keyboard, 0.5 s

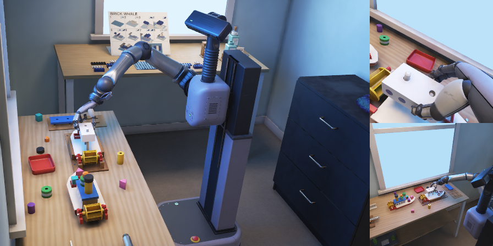R -319 937 1665, 16 89 -43, -94 1 -33, 48, tips 12 8 104, 20 68 105, 5 68 105, -9 36 46. Base. Camera 1063, 5 46 89, 99 -11 0

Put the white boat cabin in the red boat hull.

> a1 f44 x15 thumb 0 -8 4 index 0 4 2 middle 0 5 2
